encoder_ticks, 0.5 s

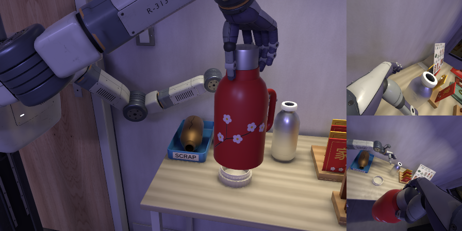R joints 108 10 -74 36 107 -85 -33, 685 -46 1256, 0 0 -100, 42 91 0, 55, tips 15 12 124, 21 82 125, 4 83 125, -13 75 121, -28 78 110. L joints 35 26 1 76 10 -51 80, 760 440 970, 74 -35 -58, -42 -91 0, 96, tips 15 18 120, 21 -112 121, 4 -112 122, -12 -113 118, -28 -110 98. Torso joints 702. Base. Camera 716 -630 1430, -26 87 -43, 96 27 -5
3282,2158,1200,2456,3267,1080,1668,55,15,12,124,21,82,125,4,83,125,-13,75,121,-28,78,110,2450,2338,2054,2911,2162,1469,2953,96,15,18,120,21,-112,121,4,-112,122,-12,-113,118,-28,-110,98,702,0,0,2048

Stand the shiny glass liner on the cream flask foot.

3283,2160,1201,2460,3267,1080,1671,40,17,57,110,20,55,119,5,69,122,-12,70,120,-27,78,110,2539,2263,2024,2693,2084,1610,2968,96,15,18,120,21,-112,121,4,-112,122,-12,-114,118,-28,-110,98,702,0,0,2048
